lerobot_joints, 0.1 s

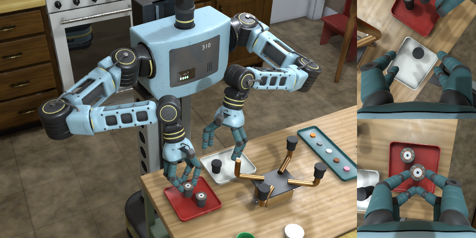R joints 69 73 -66 135 -111 87 -29, 429 -242 52, 37 0 -93, -2 -100 0, 24, tips 18 -17 130, 19 22 131, -19 4 126, -19 -5 126. L joints 76 14 -70 109 71 -89 115, 397 -89 81, 17 -34 -92, -90 -43 -1, 79, tips 19 48 131, 19 -48 131, -19 -47 131, -19 47 131. Torso joints 658. Base. Camera 1159 -713 957, -67 42 -62, 53 85 -1
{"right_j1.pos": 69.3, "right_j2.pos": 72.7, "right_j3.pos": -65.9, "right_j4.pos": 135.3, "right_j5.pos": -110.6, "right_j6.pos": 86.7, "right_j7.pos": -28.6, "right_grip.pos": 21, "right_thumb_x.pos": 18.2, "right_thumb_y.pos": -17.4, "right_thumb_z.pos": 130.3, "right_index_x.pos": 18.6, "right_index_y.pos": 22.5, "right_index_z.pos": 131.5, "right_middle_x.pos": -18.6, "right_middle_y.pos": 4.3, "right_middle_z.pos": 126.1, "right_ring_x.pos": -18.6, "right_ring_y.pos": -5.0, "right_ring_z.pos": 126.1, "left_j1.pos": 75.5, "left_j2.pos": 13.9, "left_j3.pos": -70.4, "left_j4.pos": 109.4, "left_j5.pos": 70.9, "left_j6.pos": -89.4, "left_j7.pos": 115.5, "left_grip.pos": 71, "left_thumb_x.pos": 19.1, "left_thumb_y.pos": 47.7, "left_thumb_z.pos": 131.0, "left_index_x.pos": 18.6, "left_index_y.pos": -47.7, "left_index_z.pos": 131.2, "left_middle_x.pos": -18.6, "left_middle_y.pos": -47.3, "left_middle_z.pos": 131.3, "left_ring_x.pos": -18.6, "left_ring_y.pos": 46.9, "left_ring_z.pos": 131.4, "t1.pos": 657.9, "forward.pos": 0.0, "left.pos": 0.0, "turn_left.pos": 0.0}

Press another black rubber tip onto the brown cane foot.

{"right_j1.pos": 69.3, "right_j2.pos": 72.7, "right_j3.pos": -65.8, "right_j4.pos": 135.3, "right_j5.pos": -110.6, "right_j6.pos": 86.8, "right_j7.pos": -28.6, "right_grip.pos": 8, "right_thumb_x.pos": 18.4, "right_thumb_y.pos": 15.6, "right_thumb_z.pos": 111.3, "right_index_x.pos": 18.6, "right_index_y.pos": -26.6, "right_index_z.pos": 96.5, "right_middle_x.pos": -18.6, "right_middle_y.pos": -26.7, "right_middle_z.pos": 101.0, "right_ring_x.pos": -18.6, "right_ring_y.pos": 26.0, "right_ring_z.pos": 101.1, "left_j1.pos": 74.0, "left_j2.pos": 14.0, "left_j3.pos": -71.4, "left_j4.pos": 109.8, "left_j5.pos": 70.1, "left_j6.pos": -87.9, "left_j7.pos": 113.9, "left_grip.pos": 71, "left_thumb_x.pos": 19.1, "left_thumb_y.pos": 47.6, "left_thumb_z.pos": 131.7, "left_index_x.pos": 18.6, "left_index_y.pos": -48.1, "left_index_z.pos": 130.5, "left_middle_x.pos": -18.6, "left_middle_y.pos": -47.7, "left_middle_z.pos": 131.3, "left_ring_x.pos": -18.6, "left_ring_y.pos": 46.5, "left_ring_z.pos": 131.5, "t1.pos": 657.9, "forward.pos": 0.0, "left.pos": 0.0, "turn_left.pos": 0.0}
